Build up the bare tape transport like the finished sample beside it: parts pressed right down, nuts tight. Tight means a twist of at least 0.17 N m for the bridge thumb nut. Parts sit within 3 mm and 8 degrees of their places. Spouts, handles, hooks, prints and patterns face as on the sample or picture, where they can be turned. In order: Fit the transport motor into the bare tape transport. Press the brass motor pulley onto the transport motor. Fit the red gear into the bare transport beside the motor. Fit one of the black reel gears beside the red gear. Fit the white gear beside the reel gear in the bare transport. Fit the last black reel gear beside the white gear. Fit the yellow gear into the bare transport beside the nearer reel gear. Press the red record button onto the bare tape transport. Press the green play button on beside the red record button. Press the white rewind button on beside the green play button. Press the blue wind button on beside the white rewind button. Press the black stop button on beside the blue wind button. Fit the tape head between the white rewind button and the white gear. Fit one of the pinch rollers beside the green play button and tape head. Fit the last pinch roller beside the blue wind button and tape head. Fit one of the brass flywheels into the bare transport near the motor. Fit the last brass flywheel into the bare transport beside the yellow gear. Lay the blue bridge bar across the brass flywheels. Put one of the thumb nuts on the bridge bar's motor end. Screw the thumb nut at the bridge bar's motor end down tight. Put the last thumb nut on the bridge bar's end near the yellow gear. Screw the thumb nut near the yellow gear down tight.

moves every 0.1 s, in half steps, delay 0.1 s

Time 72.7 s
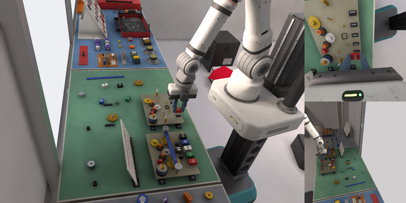C539 R542668446500600500598500518027e582527463

R503512501500498500500
hold
hold
hold
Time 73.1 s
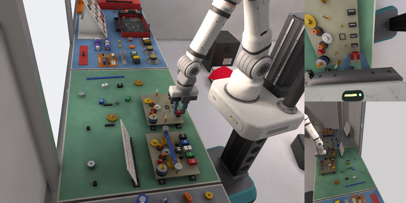C539 R542670446500600500598500519027e580528462

hold
R500502500
R499504498500502500500
R499506498
R500508500
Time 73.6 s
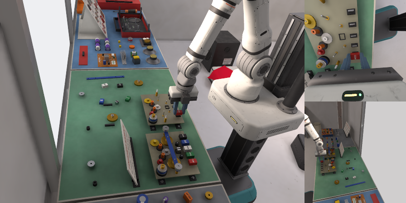C539 R542671446500600500598500518027e580528461

R500508500
R500510500
R500510500
R499508498
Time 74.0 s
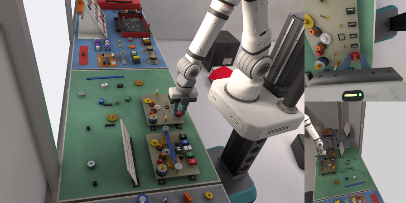C539 R542673446500600500598500518027e578529461

hold
hold
R499510498
R499516498
R499520498
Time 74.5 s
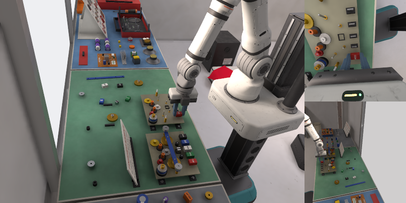C539 R542673446500600500598500518027e577529460

R499524498
R499524498
R499522498
R499516498
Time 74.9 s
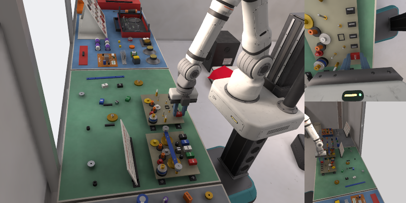C539 R543673446500600500598500518027e577529460

R499510498
R499506498
R499504498499500498510
R499502498499500498508
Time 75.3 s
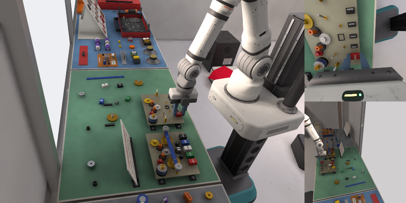C539 R543673446500600500598500518027e578529460

hold
hold
hold
hold
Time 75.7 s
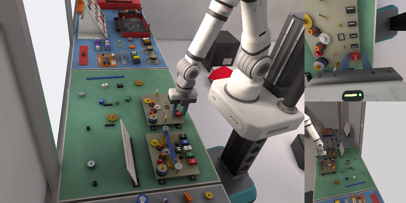C539 R542674446501600500598499518035e577530460

R500490500
R498480501500502500500
R493468505500508500500
R486464508500514500506
